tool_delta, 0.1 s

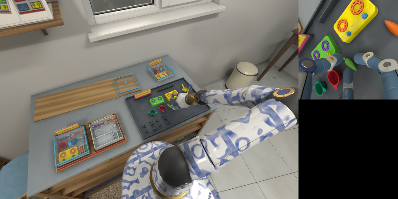R 156 723 536, -39 78 48, 51 62 -59, 23, tips 0 -20 147, 17 10 147, -17 10 147. Base. Camera 780, 0 79 61, 100 0 0

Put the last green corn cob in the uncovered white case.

R499500499500500500499t500500500i500500500m500500500 B500500500
